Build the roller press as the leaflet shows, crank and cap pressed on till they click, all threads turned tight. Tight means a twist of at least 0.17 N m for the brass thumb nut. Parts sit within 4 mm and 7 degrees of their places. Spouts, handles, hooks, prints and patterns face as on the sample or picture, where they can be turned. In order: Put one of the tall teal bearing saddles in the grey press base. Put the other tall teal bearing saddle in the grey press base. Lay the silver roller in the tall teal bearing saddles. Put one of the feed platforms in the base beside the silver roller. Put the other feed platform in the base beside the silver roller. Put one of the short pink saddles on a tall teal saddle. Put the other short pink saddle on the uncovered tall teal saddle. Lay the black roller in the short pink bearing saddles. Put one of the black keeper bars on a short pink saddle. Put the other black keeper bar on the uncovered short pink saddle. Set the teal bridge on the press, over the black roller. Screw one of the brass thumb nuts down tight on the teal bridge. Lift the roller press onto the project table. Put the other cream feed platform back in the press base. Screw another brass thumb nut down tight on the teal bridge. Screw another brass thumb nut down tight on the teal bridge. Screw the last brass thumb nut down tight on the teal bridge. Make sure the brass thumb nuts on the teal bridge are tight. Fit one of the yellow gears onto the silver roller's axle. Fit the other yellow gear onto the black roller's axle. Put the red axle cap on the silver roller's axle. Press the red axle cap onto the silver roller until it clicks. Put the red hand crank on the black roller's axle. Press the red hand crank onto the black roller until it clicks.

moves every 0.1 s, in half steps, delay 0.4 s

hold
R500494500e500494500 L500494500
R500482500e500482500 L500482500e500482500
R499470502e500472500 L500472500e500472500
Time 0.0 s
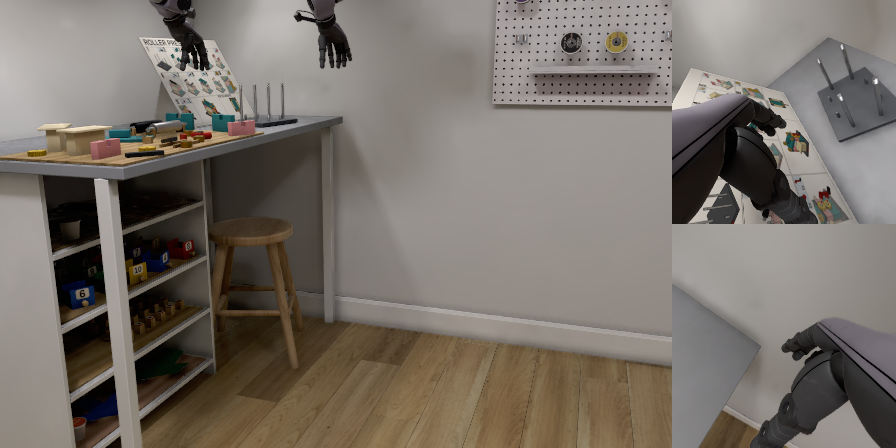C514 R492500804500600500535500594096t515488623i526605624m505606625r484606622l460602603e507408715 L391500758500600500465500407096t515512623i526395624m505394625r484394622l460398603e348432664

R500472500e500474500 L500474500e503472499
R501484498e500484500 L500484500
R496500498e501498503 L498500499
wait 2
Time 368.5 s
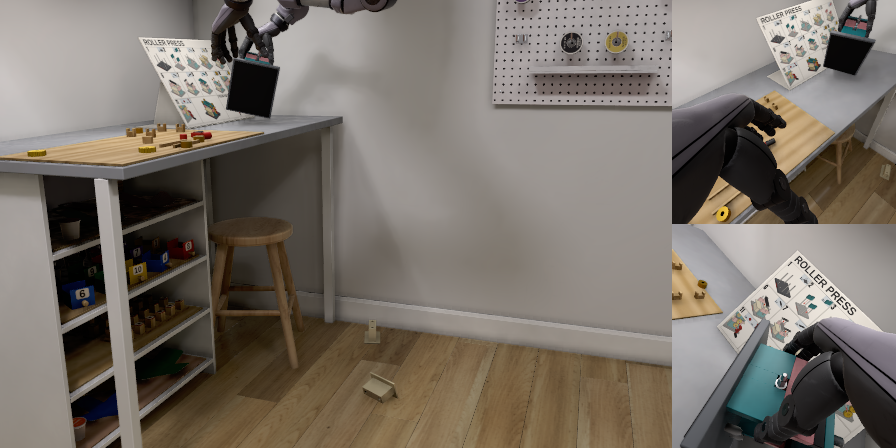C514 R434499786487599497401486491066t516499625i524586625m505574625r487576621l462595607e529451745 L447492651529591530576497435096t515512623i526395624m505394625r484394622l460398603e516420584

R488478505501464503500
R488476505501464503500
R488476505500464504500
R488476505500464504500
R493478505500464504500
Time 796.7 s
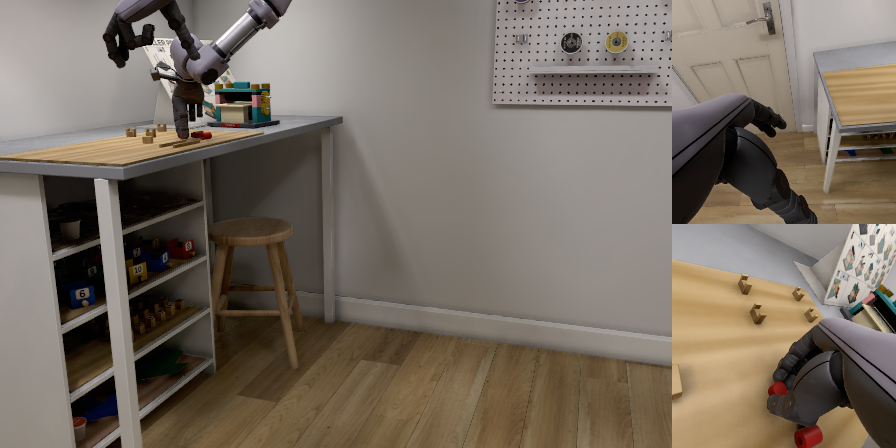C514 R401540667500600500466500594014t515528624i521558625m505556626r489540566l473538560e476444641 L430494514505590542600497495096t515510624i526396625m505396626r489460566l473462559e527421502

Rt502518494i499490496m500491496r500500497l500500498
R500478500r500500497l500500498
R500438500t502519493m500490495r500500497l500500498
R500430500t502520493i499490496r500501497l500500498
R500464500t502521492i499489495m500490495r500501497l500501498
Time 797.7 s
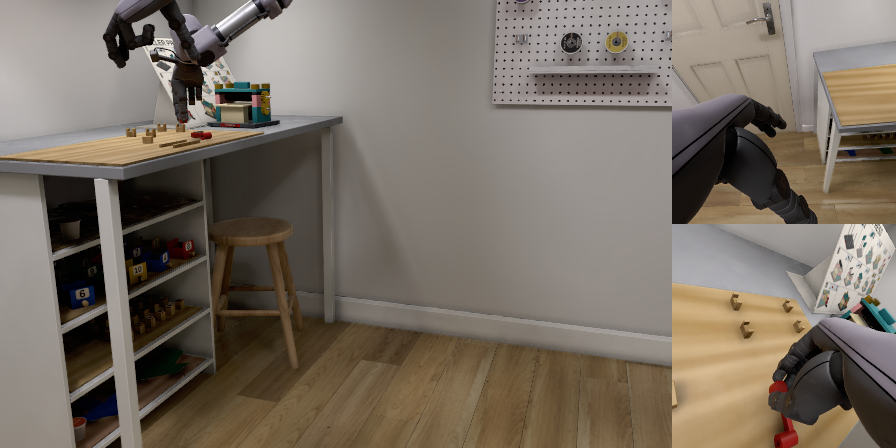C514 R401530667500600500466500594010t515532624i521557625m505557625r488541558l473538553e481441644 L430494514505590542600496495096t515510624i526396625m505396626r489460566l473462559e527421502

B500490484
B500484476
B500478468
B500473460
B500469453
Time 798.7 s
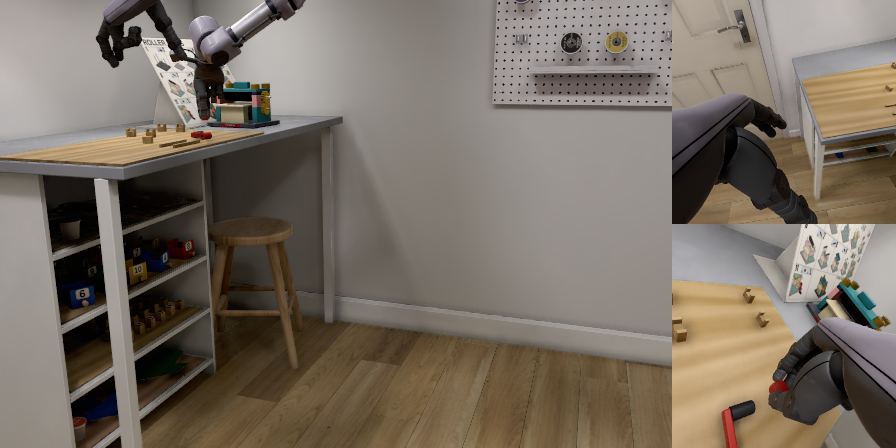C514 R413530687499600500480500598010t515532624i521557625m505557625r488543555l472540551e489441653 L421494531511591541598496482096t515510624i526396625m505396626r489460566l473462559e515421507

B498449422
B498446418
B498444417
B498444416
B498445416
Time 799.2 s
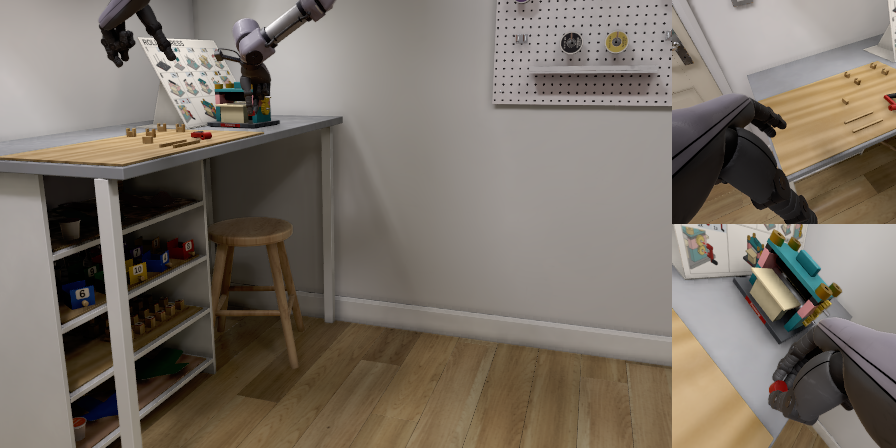C514 R442530719499600500504500600010t515532624i521557625m505557625r488543555l472540551e507441667 L410494566521591537591496458096t515510624i526396625m505396626r489460566l473462559e496421519

B498445416
B498447420
B498449423
B498451425
B499452428
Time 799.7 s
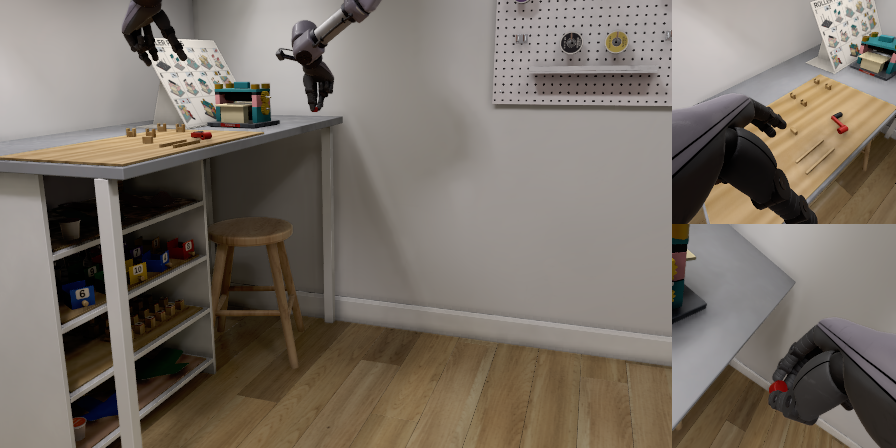C514 R487530747499600500535500594010t515532624i521557625m505557625r488543555l472540551e533441678 L410494611531591529573496432096t515510624i526396625m505396626r489460566l473462559e477421540

B499457434
B499461440
B500465446
B500468453
B500473459
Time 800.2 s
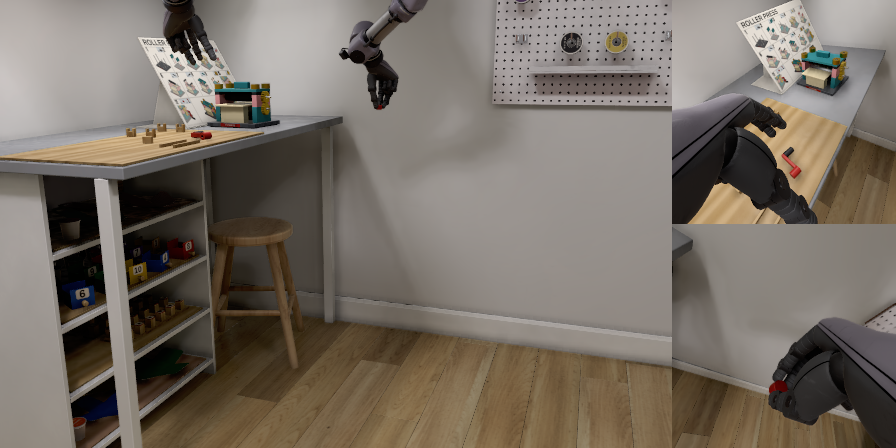C514 R535530760499600500560500580010t515532624i521557625m505557625r488543555l472540551e559441680 L423494652538590519551496414096t515510624i526396625m505396626r489460566l473462559e466421564

B500478467
B501484475
B501490484
B500495492
hold
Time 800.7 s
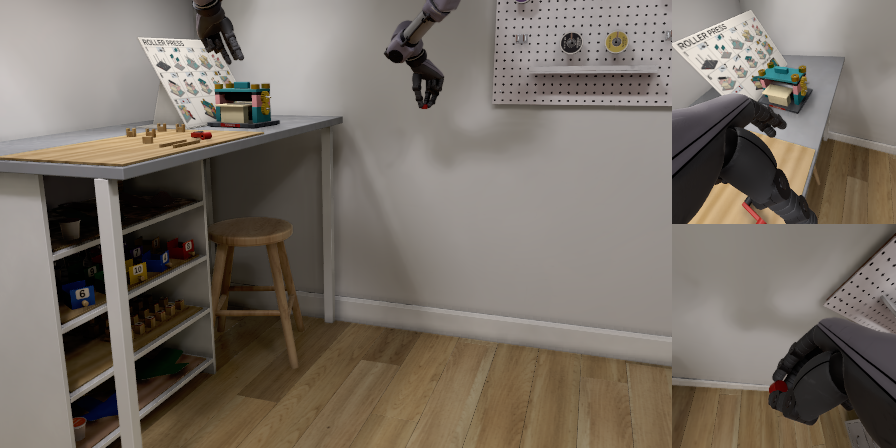C514 R568530760499600500575500567010t515532624i521557625m505557625r488543555l472540551e576441677 L437494676541590511533496406096t515510624i526396625m505396626r489460566l473462559e463421582

hold
hold
Rt502524490
hold
hold
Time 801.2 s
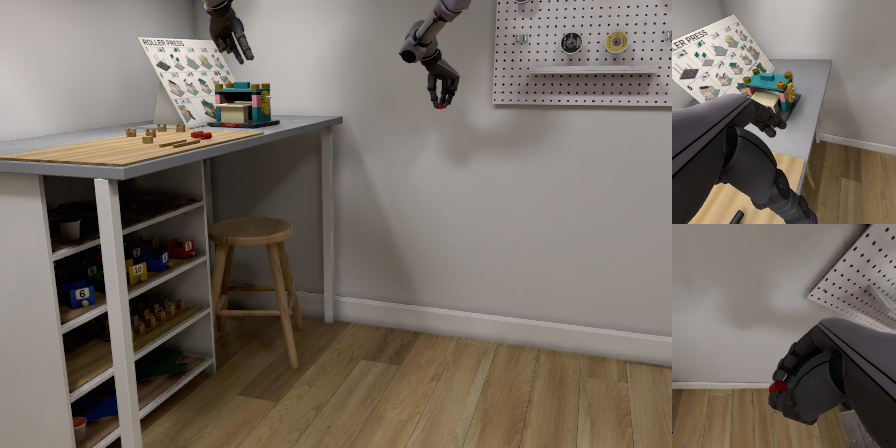C514 R578530759500600500578500562010t515532624i521557625m505557625r488543555l472540551e581441676 L442494682542590509528496404096t515510624i526396625m505396626r489460566l473462559e462421586

R479496501494508508500
R455490500488518516500
R428486502480530526500
R410484502474538534500
R401480502472540538500
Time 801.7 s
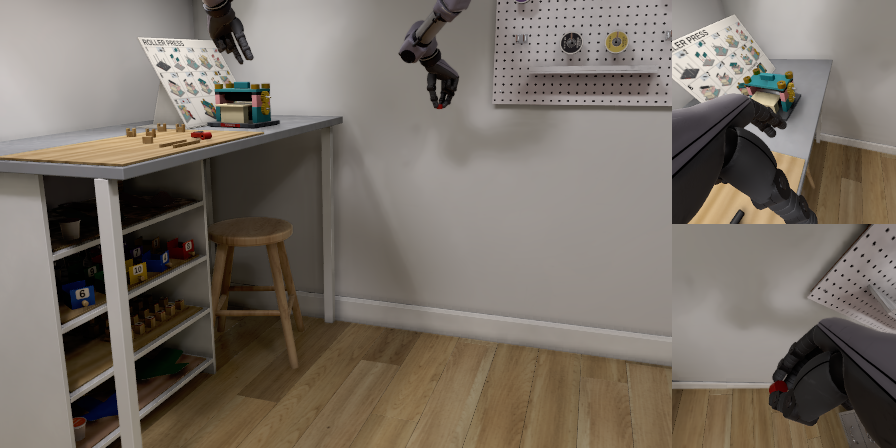C514 R577530759500600500578500562010t515532624i521557625m505557625r488543555l472540551e581441676 L441494682542590509528497404096t515510624i526396625m505396626r489460566l473462559e462421586

R397480501472540538500
R398482499472540538500
R398482499470542539500
R400482500470542539500
R399484497472542540500
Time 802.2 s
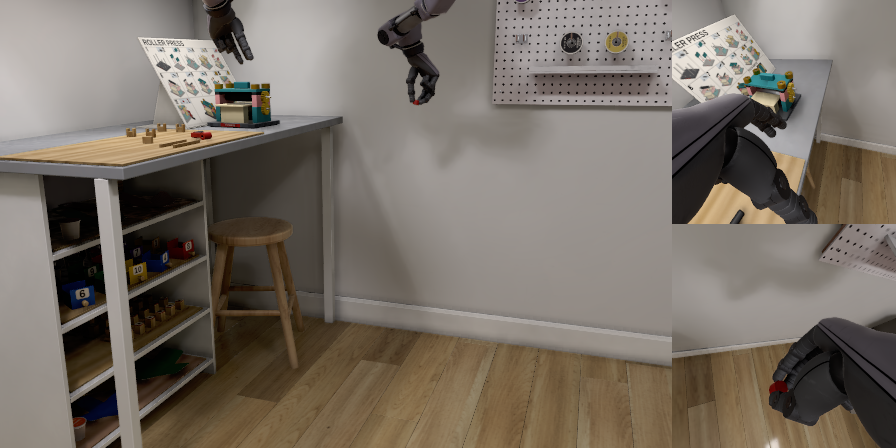C514 R557526759473595487588530536010t515532623i521557625m505557625r488543555l472540551e572446681 L441494682542591509528497404096t515510624i526396625m505396626r489460566l473462559e462421586

R397484496472542540500
R400484495470540539500
R399484497472540540500
R400486495472542540500
R399486493472542540500
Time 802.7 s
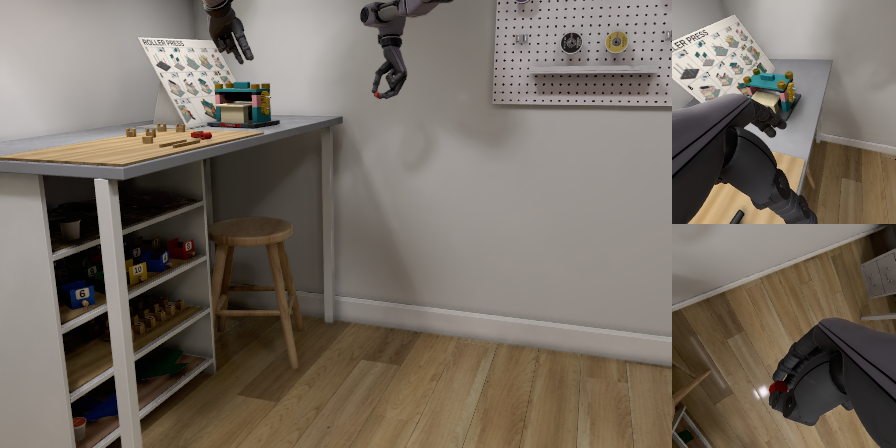C514 R528520758436575482577564492010t515532623i521557625m505557625r488543555l472540551e563451691 L442494682542591509528497404096t515510624i526396625m505396626r489460566l473462559e462421586

R396486493472542540500
R398486494472542538500
R396486493470542539500
R395486491472542540500
R394488493472542538500
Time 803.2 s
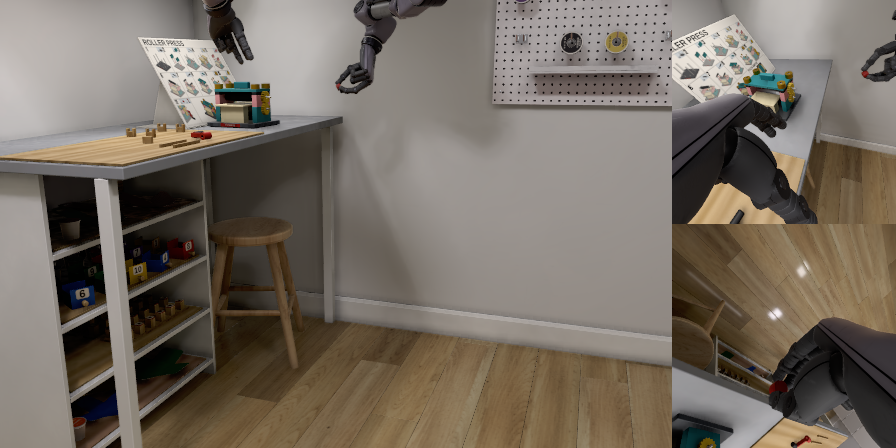C514 R500515757410544496540577450010t515532623i521557625m505557625r488543555l472540551e558452695 L442494682542591509528497404096t515510624i526396625m505396626r489460566l473462559e462421586

R398502494472544538500
R413522500474542534500
R443544499482528522500
R470560497490512511500
R488568496
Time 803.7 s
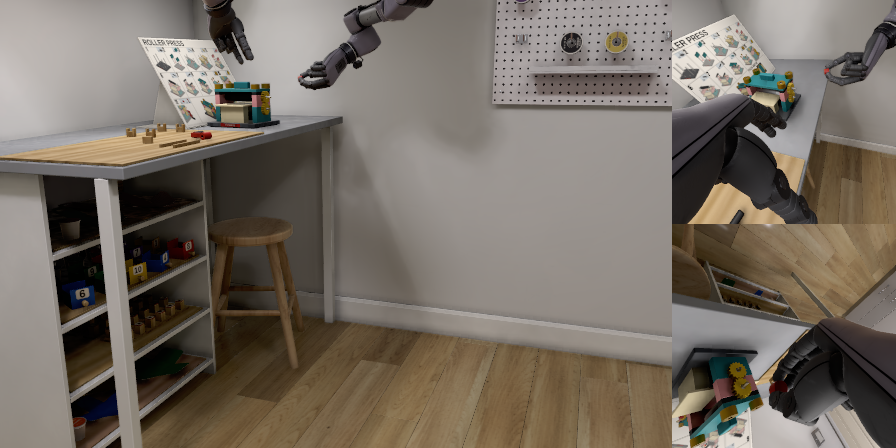C514 R471510756404513525489566425010t515532623i521557625m505557625r488543555l472540551e548452693 L442494682542591509528496404096t515510624i526396625m505396626r489460566l473462559e462421586

R493566496499502502500
R493556496
R495542497
R495532497498500499500
R496520498
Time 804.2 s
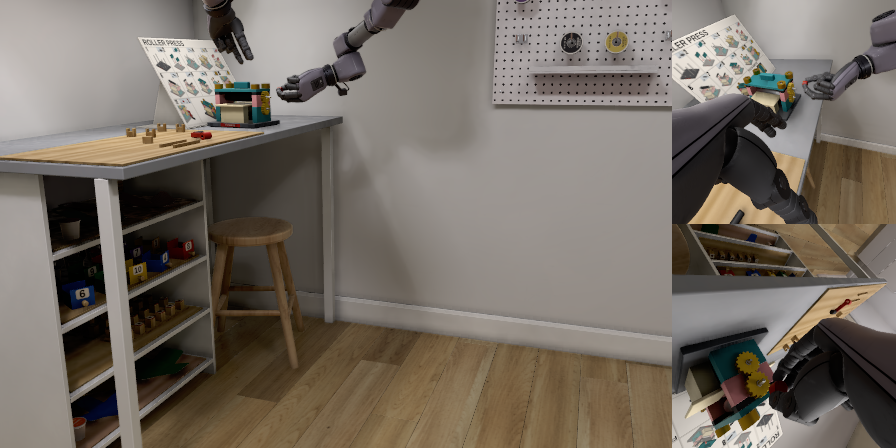C514 R457521756410501543463551422010t515532623i521557625m505557625r488543555l472540551e541453699 L442494682542591509528497404096t515510624i526396625m505396626r489460566l473462559e462421586

R498510499
hold
hold
R500500500
hold
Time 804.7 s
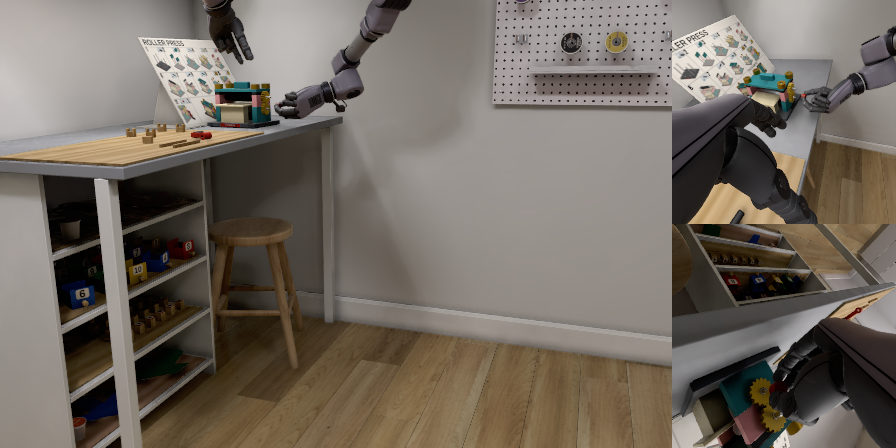C514 R456531755410500544462550422010t515532623i521557625m505557625r488543555l472540551e537452710 L441494682542591509528497404096t515510624i526396625m505396626r489460566l473462559e462421586

R497502501500498500500
R494502504t503524491i499485494
R490502506
R489502504500498500500
R489502504
R489500504500498500500
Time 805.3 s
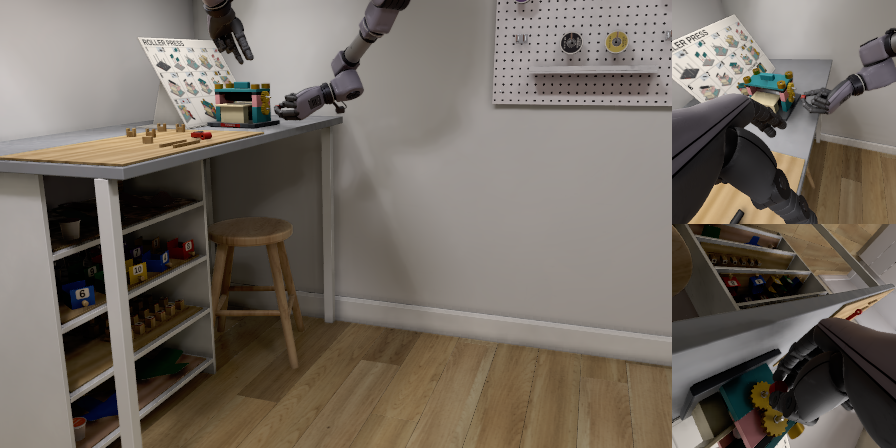C514 R455532755410500543463550422010t515532623i521557625m505557625r488543555l472540551e536452711 L442494682542590509528496404096t515510624i526396625m505396626r489460566l473462559e462421586

R489502504
R488502505500498500500
R490502506
R491500505
R489500504
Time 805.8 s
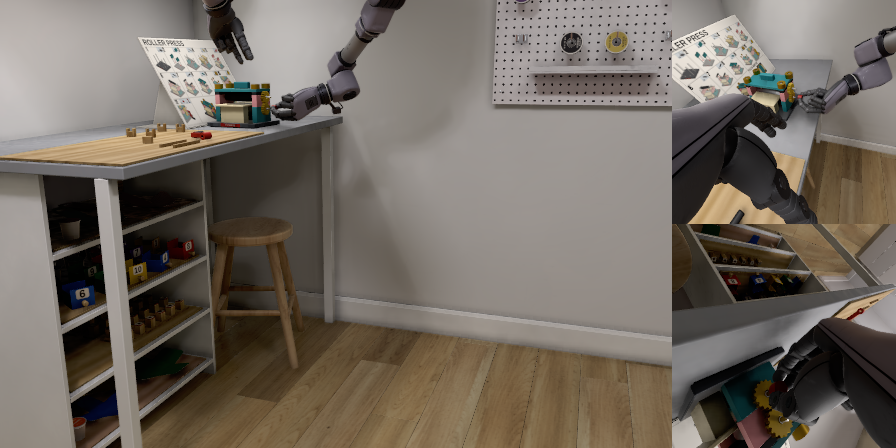C514 R453532756409500542464550421010t515532624i521557625m505557625r488543555l472540551e534452715 L442494682542591509528497404096t515510624i526396625m505396626r489460566l473462559e462421586

R489500504
R494500504
R496500504
hold
hold
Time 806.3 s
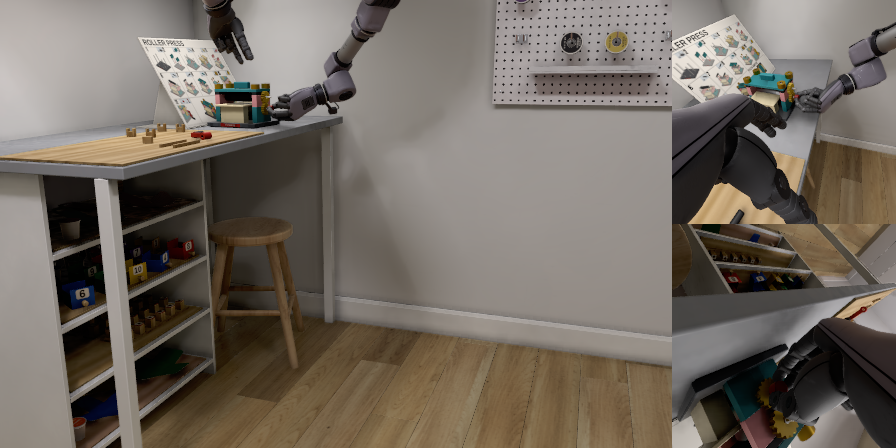C514 R450533757409500542464550421010t515532624i521557625m505557625r488543555l472540551e531451718 L442494682542591509528497404096t515510624i526396625m505396626r489460566l473462559e462421586

R500500500
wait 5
R498500499
hold
hold
hold
Rt502513496i499492497m500494497 L496500522503504504500t500497501i499506501m500503500
Rt500499500i500499500m500499500 L491500549505510507500t500494501i499510501m500506500
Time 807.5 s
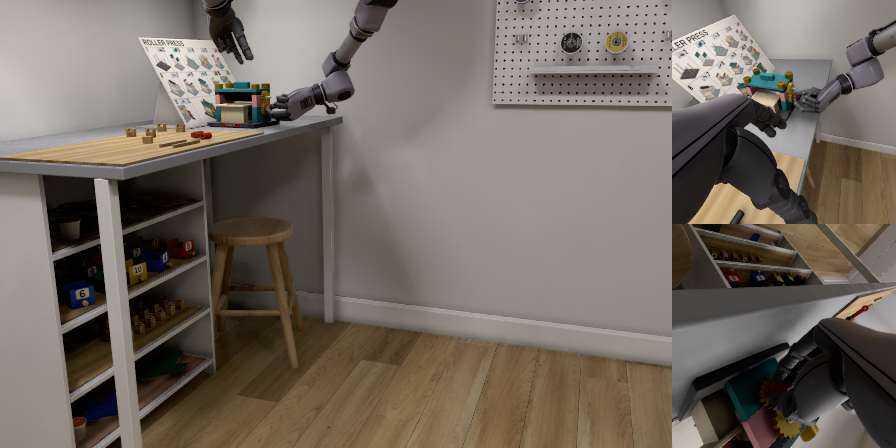C514 R449533758409500542464550421010t515532624i521557625m505557625r488543555l472540551e529450720 L442494682542590509528497404096t515510624i526396625m505396626r489460566l473462559e462421586

Ri500501500m500501500 L486502578508516511500t500491501i499511501m500509500
R499500502 L484506597510522512500t500490500i499510500m500510500
Rt500501500i500501500m500501500 L482506605511524514500t500490500i499510500m500511500
Rt500500499i500501500m500501500 L480506608513524515500t500491500i499510500m500511500
R504500500t500496500i501505500m500505500r500500501 L482508605511522514500t500490500i499510500m500511500
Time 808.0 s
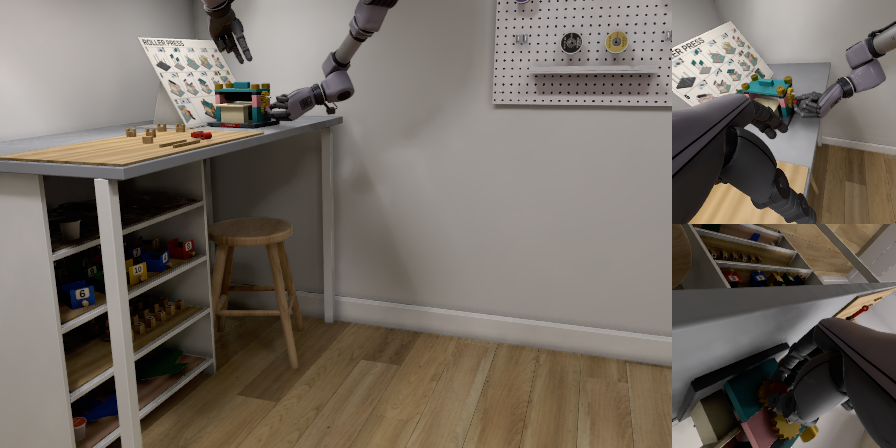C514 R449533758409500542464550421012t515530624i521557625m505557625r488543555l472540551e529450720 L440494688539592509523500403088t515506625i525404626m505400626r489460566l473462559e464426591

R509500495t500492500i501512500m500512500r500498505l500499504 L480508608513522515500t500490500i499510500m500510500
R529500487t500491501i501512500m500512500r500498507l501498505 L481508607513522515500t500491500i499510500m500510500
R545498476498496499500t500496500i501507500r500498506l501498506 L481508602511522514500t500491500i499506500m500511500
R548490479486476493500m500502500r500499505l500499504 L481508602511522514500t500491500i499506500m500506500
R541482489475460488500t500501500r500500504l500500503 L481506607513522515500t500495500m500506500
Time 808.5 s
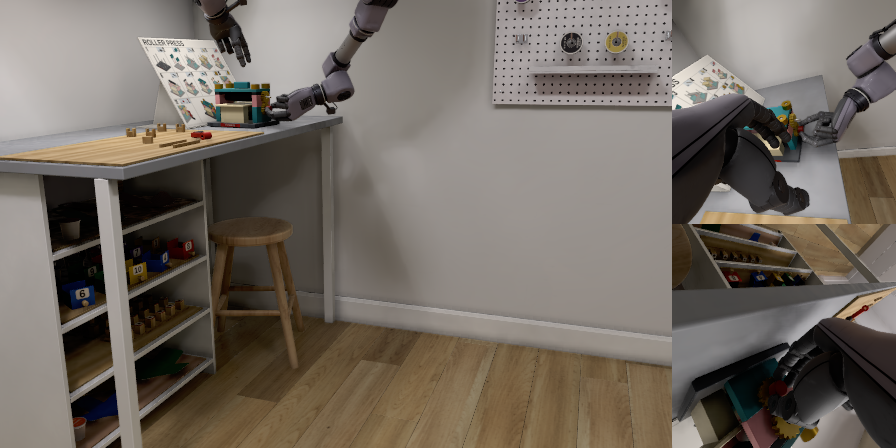C514 R449533758409500542464550421019t515527624i522562625m505562625r488542556l472540551e529450720 L435496717529595512501512401056t515490625i523420626m505418626r489460566l473462559e466445619

R522484500480468490500 L479506610513522515500t500496500
R509494500 L481508602511522514500t500498499i500502499m500502499
L484508590511522514500t500497500i500501500
L484506586512518512500
L486506569508514511500
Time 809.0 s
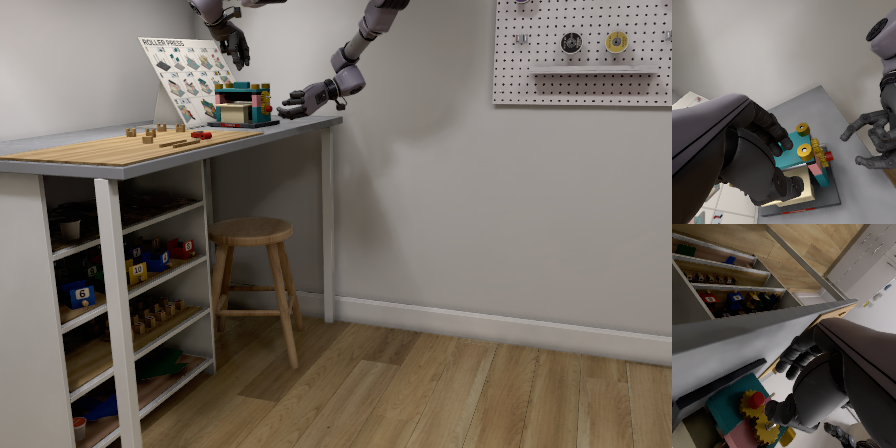C514 R459531753403510524482542411034t515522624i523571625m505571625r489540565l473538559e536452715 L429498746519597517478521405032t515478625i522431626m505430626r489460566l473462559e461453648

L490508547505510507500m500500501
L496510527503506504500
L498512508
L499508502
L500504500
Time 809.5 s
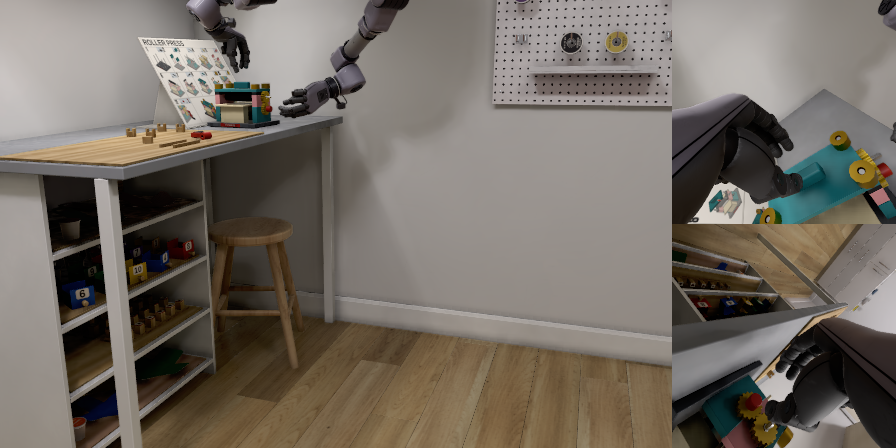C514 R459530753403511521485541410034t515522624i523571625m505571625r489540566l473538559e536452717 L424500768512597522460525412028t515475625i522432626m505432625r489460566l473462559e453451670

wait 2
Ri500501500
Rt515505501i501511501m500505502r500499501
Rt540526493i503533497m500523504r500499516l500499506
Rt550546477i505552486m500556496r499526548l499507528
Rt534560461i506555474m500569479r494577546l492543544
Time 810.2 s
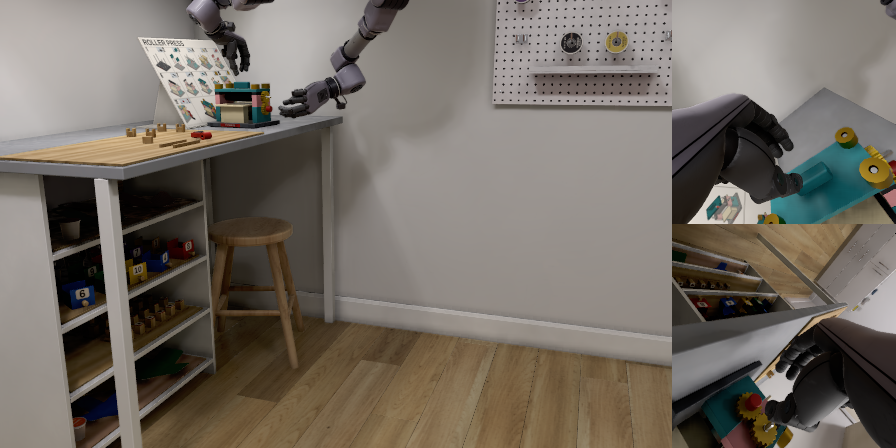C514 R459530753403511521485541410034t515522624i523571625m505571625r489540566l473538559e536452717 L424502770511597523458526413028t515475625i522432626m505432626r489460566l473462559e451451674

Rt499559457i504537476m500552474r492597515l484578522
Rt487539471i502516486r493571486l484574494
Rt484524483i500503497m500504496l493534487 L504504493500500500500
R508508488497500501500t494502500i499489511m500491508r499509492l498508494 L504504491
Rt497487508i495460526m500452522r502481512l501493505
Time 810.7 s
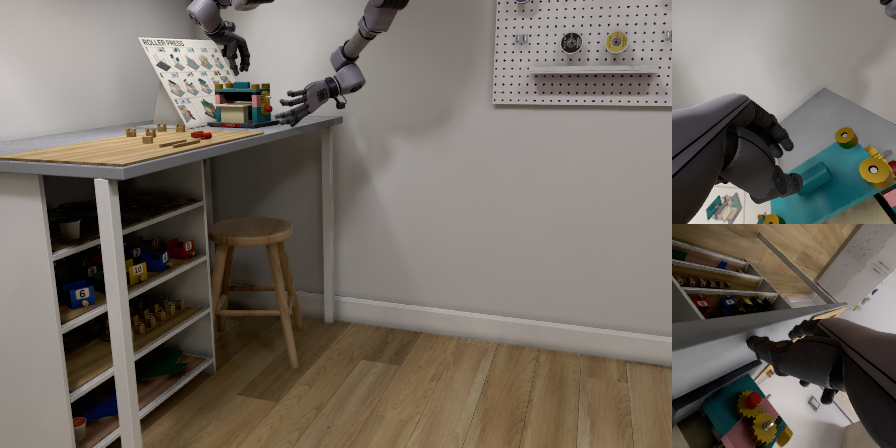C514 R458529754403509521484542410050t572571599i529633607m505638616r485591621l469562602e536452717 L424502770511597523458526413028t515475625i522432626m505432626r489460566l473462559e451451674

Rt491473512i493429527m500411502r506434515l508462513
R502500496t480460508i492422512m500411463r508407482l515429494
Rt468454497m500448453r505429449l513435467
Rt476469495m500485471l507465458
Ri500496499m500497492
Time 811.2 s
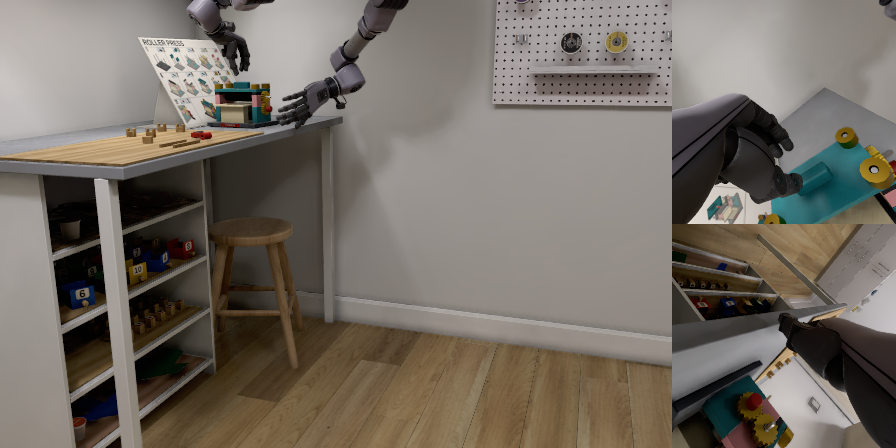C514 R459530753403511521485541410005t555596582i527615620m505617624r482626612l458611595e536452717 L424502770511597523458526413028t515475625i522432626m505432626r489460566l473462559e451451674

Rt491492496i500504501m500499494r500500494
R497500501t492494495i501507503m500500495l500500497 L500502500
R485500508t493495495 L500516500
R470500516t493494494i501512506 L500530500
R467498517t494493496i501512506 L499538502
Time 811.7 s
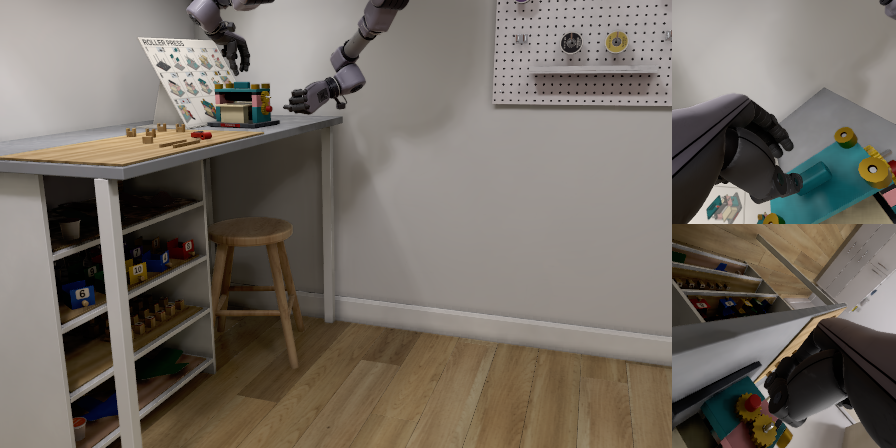C514 R460530753403511521485541410000t531550586i520537620m505543579r489540568l473538562e536452717 L424502770511597523458526413028t515475625i522432626m505432626r489460566l473462559e451451674

R475498514501498498500t494494494i501513506 L499538502500498500500t500496500i500504500m500503500
R485502508t495494495 L501530498t500493500i499507500m500506500
R488500505500500500500t495494495i501515507 L501518498i499507499
R495500502t495494494i501516508 L500508500t500494499i499507499m500506499
Rt496493495 Lt500499500i499506500m500506500
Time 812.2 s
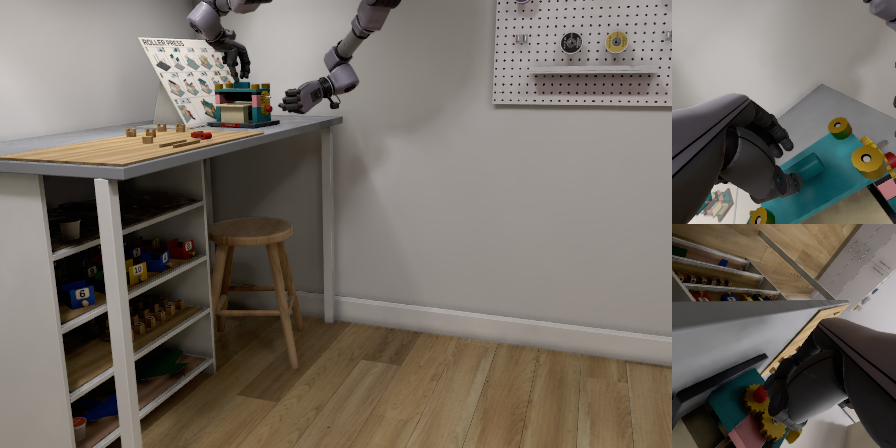C514 R454530756403511521485541410000t531548586i519532617m505543574r489540566l473538560e532450722 L424509770511597523458526413028t515475625i522432626m505432626r489460566l473462559e450451674

Rt496493495i501517508 Li500501500m500505500
Rt496493495 Lt500490497i500504498m500503498
Rt496493495 Lt502473490i499511495m500509494r500500498l500500498
Rt497496496 Lt505461481i499518492m500516491r500500497
Rt498499498i500505502 Lt506460479i498521491m500518490r500500497l500500497
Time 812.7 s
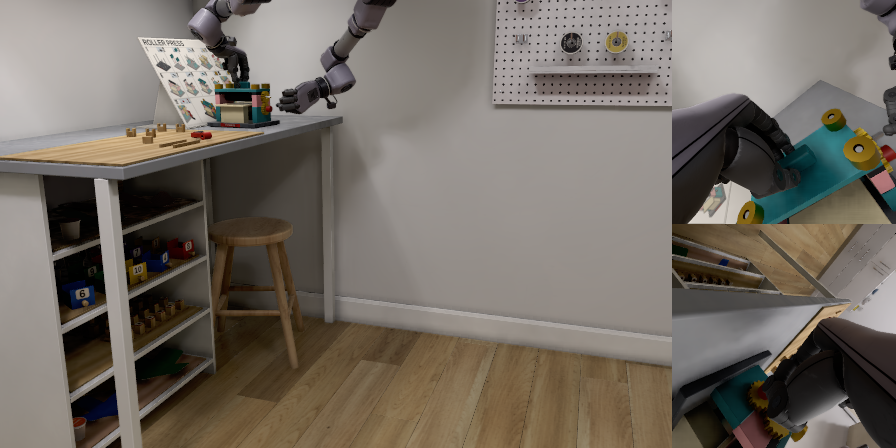C514 R452530757403511520486541410000t531546585i519530616m505543574r489540566l473538560e529449725 L424512770511597523459526413015t515470625i522440626m505440626r489460566l473462559e449450674

Rt498499498i500502501 Lm500519490r500500497
Rt497500499i500500501 Lr500500497l500500498
Ri500498500 L500504500r500500497l500500498
Rt497501499i500500501 L501510498r500499497l500500498
L503514495
